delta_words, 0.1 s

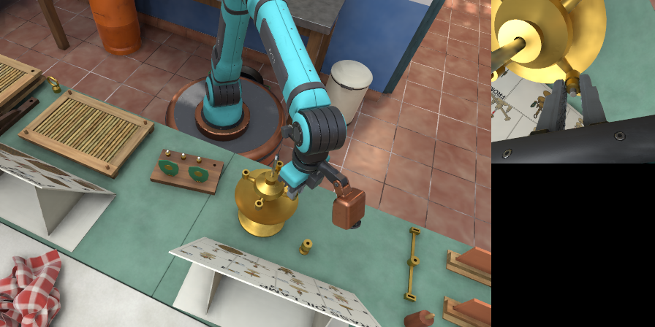R 176 698 421, 0 100 0, 76 0 64, 17. Camera 890, 6 81 58, 100 -8 0

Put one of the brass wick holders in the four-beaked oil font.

R away 1 open 14
